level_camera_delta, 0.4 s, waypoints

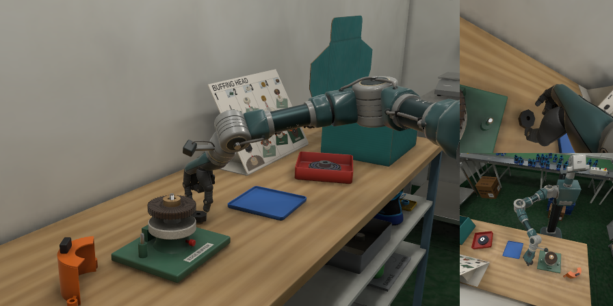R -70 486 1171, -1 100 -2, -63 1 77, 32, tips 15 15 124, 15 79 125, 7 44 74, -10 40 66, -21 39 59. Base. Camera 538, 0 29 96, 100 -1 0

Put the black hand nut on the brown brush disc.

R500530498501500500501t500501500i501500500m500500499r500500500l500500499 B500500500
